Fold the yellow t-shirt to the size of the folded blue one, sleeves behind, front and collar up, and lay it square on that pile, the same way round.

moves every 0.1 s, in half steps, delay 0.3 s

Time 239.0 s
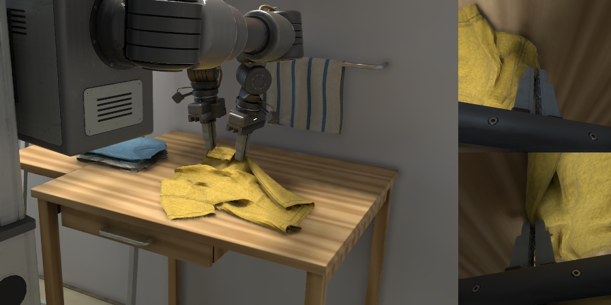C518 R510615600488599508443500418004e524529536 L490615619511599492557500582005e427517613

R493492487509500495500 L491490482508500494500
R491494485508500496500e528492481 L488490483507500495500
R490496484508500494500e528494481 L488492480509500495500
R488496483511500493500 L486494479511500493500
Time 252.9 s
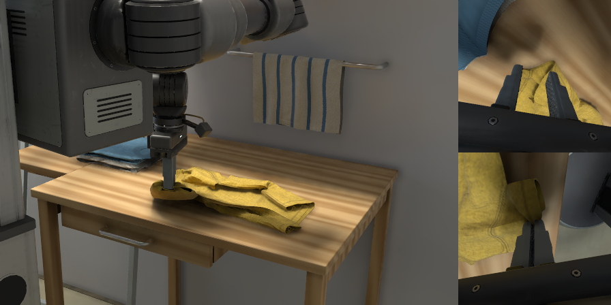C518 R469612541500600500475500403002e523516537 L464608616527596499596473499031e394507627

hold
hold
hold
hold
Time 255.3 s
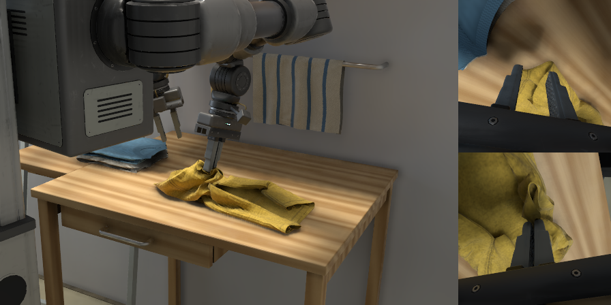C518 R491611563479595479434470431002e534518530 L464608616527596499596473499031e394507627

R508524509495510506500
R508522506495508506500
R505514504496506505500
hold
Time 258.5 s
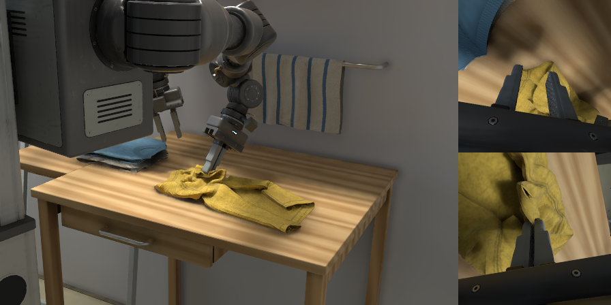C518 R489617576459583462439444444002e508528544 L464608616528596499596472499031e394507627

R501506498506500492514
R497504497508500491500
R497504497512500489508
R498502496513500487500
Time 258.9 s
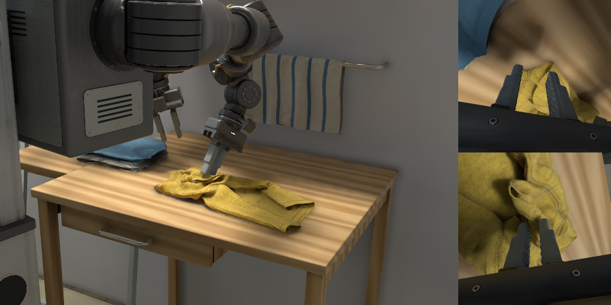C518 R489618575463586465437449442020e511528543 L464608616527596499596473499031e394507627

R500502497514500486500
R503502505513498487500
R509502515512498489500
R512502517512496489500
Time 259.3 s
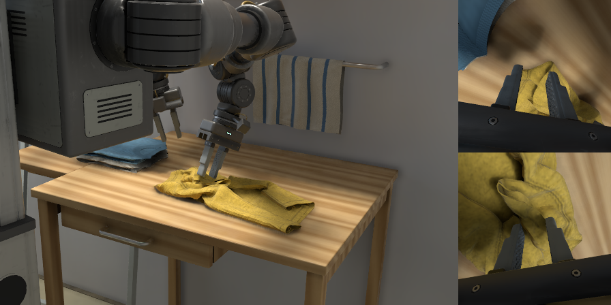C518 R488619575471591472433459438029e518527540 L464608616527596499596473499031e394507627

R513502519512494489500
R513502516512494489500
R513502519512496489500
R515502520510494490500
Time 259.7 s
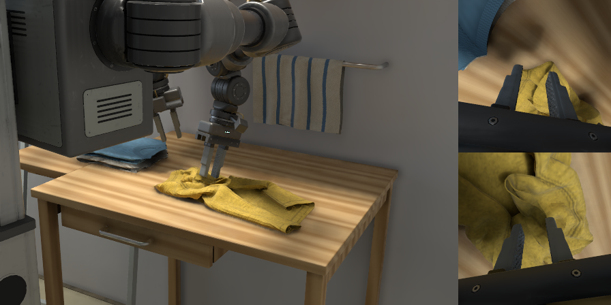C518 R490619578479596480431471434029e521525539 L464608617527596499596472499031e394507627

R515500523506492492500
R518500522505492494500
R519500524508494494500
R518500522508492494500
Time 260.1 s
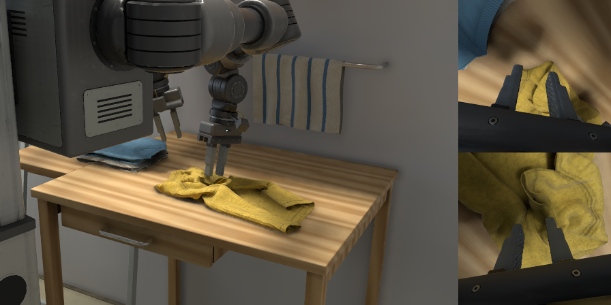C518 R493620582487598486432481429029e520523539 L464608616527596499596473499031e394507627

R517498524508492494500
R513486519505488497500
R510472513504486498500
R508466509504486498500
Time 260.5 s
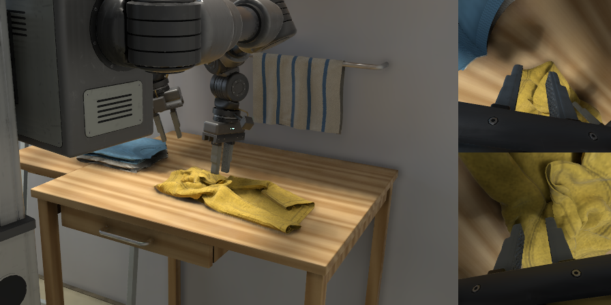C518 R497620587492599490436488424029e518522540 L464608616527596499596473499031e394507627

R508466506504484498500
R508464506503484500500
R506468505503486500500
R503480505503492500500
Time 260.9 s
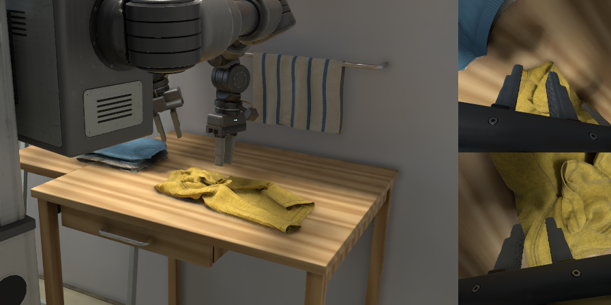C518 R499614589495600493443491418029e517519541 L464608617527596499596473499031e394507627

R502492501
hold
R500500500
R498500499500498500500
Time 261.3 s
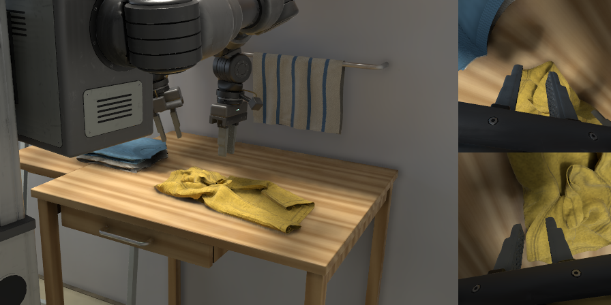C518 R500609591496600495450493413029e518514540 L464608616527596499596473499031e394507627

R492500494501490498500 L501500498500502500500
R484500487503480500503 L504500498502506501503
R480500484504474498500 L505500497503506503500
R481500482504474498504 L507500498505506504500
R478500482504472498500 L507500498503508505500
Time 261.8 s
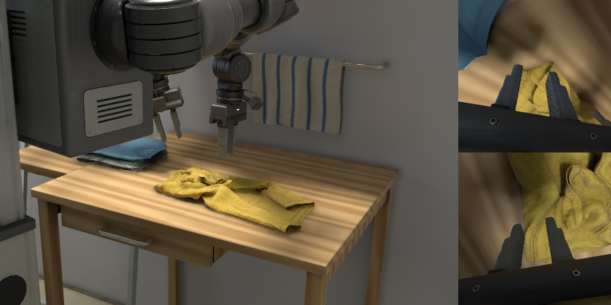C518 R500609590496600495453494412029e518513540 L464608616527596499596473498031e394507627

R477500484506470499500 L507500498503508505500
R475500483506468499500e503482497 L507502498503508503500
R475500483506468499503 L508502496503508503500
R471500482504466498500 L509502495505508504500
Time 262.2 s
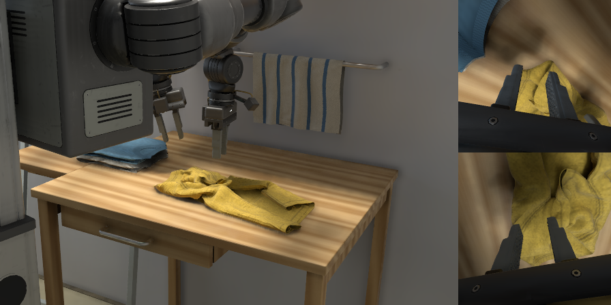C518 R495609587498600497471497404033e520511539 L465608616525597500597475493031e397506626

R471500482504466498500 L511502496503510505500
R471500482506466499500 L511502496503510505500
R470500483506464499504 L511504496505508504500
R469500485507464498500 L511504496505508504500
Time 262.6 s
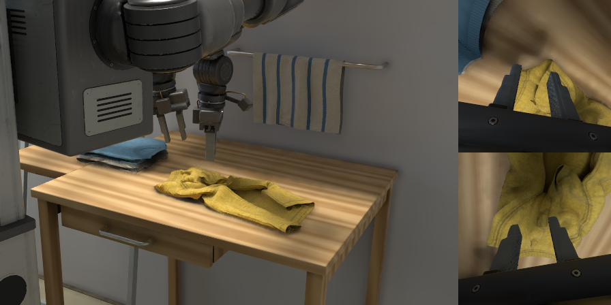C518 R490609583499600501494501400036e520508538 L467608615522597501597478486034e402506625

R467502483505464497500 L511504496505510507500
R466504485503462497500 L512506494505512507500
R463504485503462497504 L513508493503512505503
R460506486501462496500e469490513 L513510493503510505500
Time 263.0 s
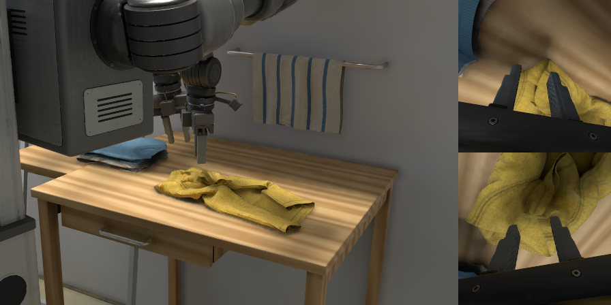C518 R484609580500600505520505402040e519506539 L470609615519598503596482479034e406506623

R460508486502462494500 L516510493505510507500
R460510488502462494500e471506513 L516510493505512507500
R462512490501462496504e481522510 L516512493505512507500
R465512492501462496500e487530510 L516514493505510507500
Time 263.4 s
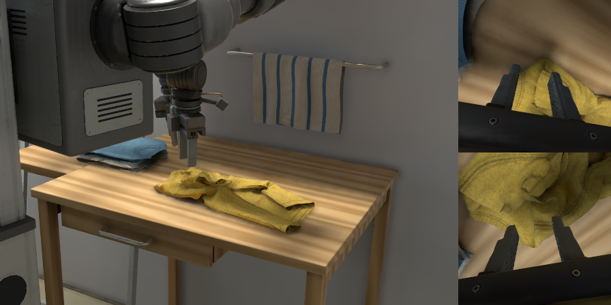C518 R476610576501600507547506412044e514504541 L472611613515599504595487471037e413506621

R469512493501464496500e488530508 L513514493503510505500
R475512495501470496500e485522509 L511514496503510505500
R481516495501474496500e489524507 L508514496503510505500e520516491
R484514497500482497500e491524505 L508512496502508504500
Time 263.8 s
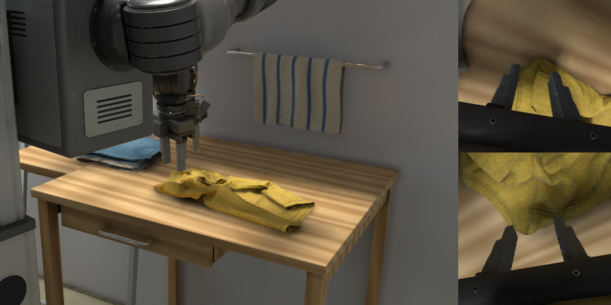C518 R468613574503600509570504428048e509508543 L476613612511599507593493463037e420507617

R484518497500486497500e491528505 L505518494502506504500
R490518500500488497500e492526504 L505516497502506504500
R491518498500490497500e495526503 L505514497
R494520498498490499500e496530502 L503518497502504501500
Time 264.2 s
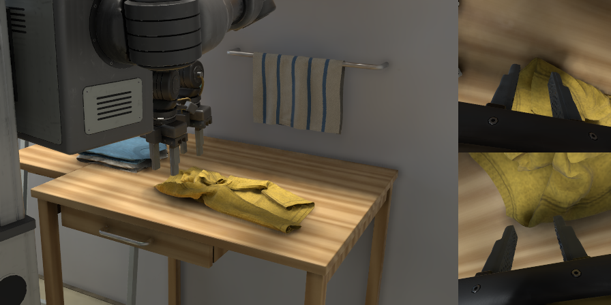C518 R463616573504599510582503443048e507513545 L478616611507599508590497456037e424510615

R494514501498492499500e496524502 L504512498502504501500e508514496
R497512500 L501510498502504501500e503518500
R498506499500498500500 L500504500
R500500500
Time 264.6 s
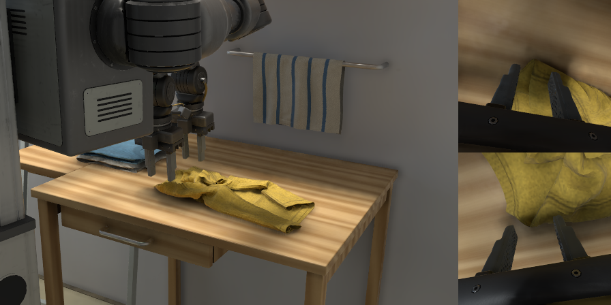C518 R461619573505599509587501450048e505519545 L479620610506599509588499453037e427512613

hold
hold
R500498500
L500500500
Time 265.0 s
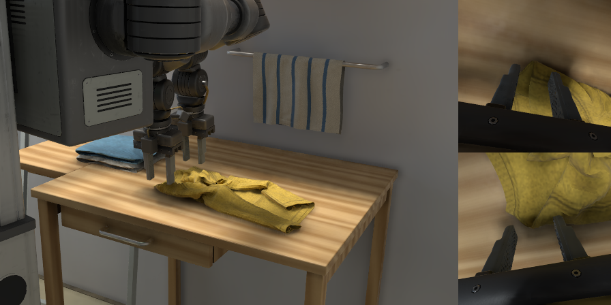C518 R461621573505600509588500452048e505520545 L479621610505599509588500452037e428514613

hold
R500498500
hold
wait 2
R500504500 L500504500
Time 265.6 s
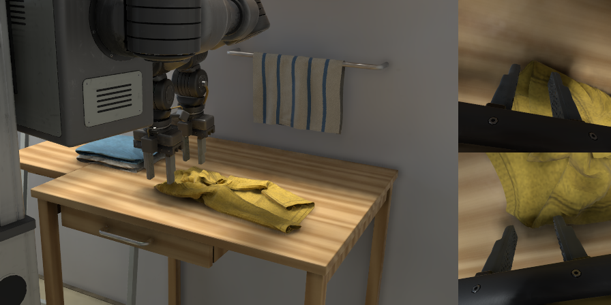C518 R461621573505599509588500452048e505520545 L479621610505599509588500452037e428514613

R500510500e501520498 L501510498
R498516499 L501516498
R500520500 L501518498
R500520500 L498520499
R497518500e500526497 L498518499e497524500
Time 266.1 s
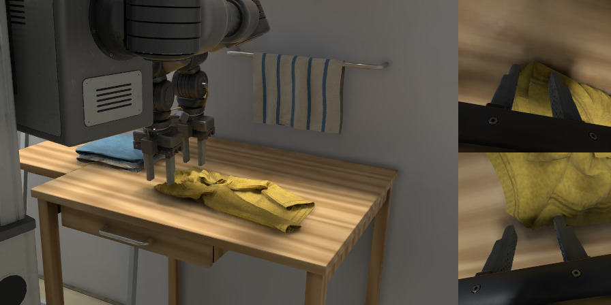C518 R461622573505599509588500452048e505522545 L479622610505599509588500452037e428515613

R497516500e504530495 L498516499e496526502
R500514500e504526495 L500514500e496522502
Re503516497 Le497514500
hold
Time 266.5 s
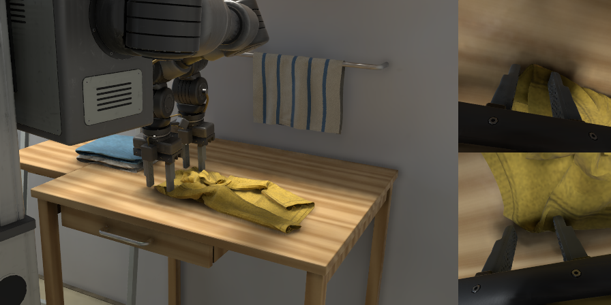C518 R461626573505599509588500452048e505526545 L479626610505599509588500452037e428519613

L498502499
R500502500500500500494 L498502499500500500496
R500500500
R499500502
